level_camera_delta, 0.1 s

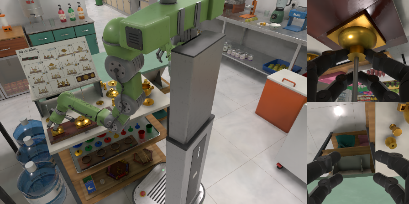R 63 667 1392, -11 97 22, -90 0 -44, 45, tips 18 -31 147, 18 31 147, -18 30 147, -18 -31 147. L -611 828 863, -57 82 7, -9 2 -100, 17, tips 19 15 146, 18 -19 146, -18 -5 146, -18 4 146. Base. Camera 901, -2 61 79, 100 3 0

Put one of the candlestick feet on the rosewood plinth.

R500500500500500500501t500500500i500500500m500500500r500500500 L502503500500500499485t500469482i501543472m500542466r500457465
